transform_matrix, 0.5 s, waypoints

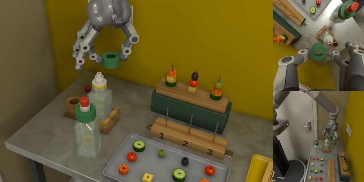R 681 44 1082, 2 0 -100, -70 72 -1, 45, tips 0 -35 175, 30 94 176, 0 33 177, -30 97 175. Base. Camera 58 -377 1500, 71 38 -59, 49 -87 2
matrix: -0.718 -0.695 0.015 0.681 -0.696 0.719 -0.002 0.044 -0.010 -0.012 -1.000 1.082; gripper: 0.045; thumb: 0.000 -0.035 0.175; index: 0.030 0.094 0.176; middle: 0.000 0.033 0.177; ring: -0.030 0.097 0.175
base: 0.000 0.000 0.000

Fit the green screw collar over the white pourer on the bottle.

matrix: -0.640 -0.769 0.002 0.666 -0.769 0.640 0.001 0.049 -0.002 -0.001 -1.000 1.086; gripper: 0.030; thumb: 0.000 -0.015 0.169; middle: 0.000 0.001 0.166; ring: -0.030 0.094 0.176
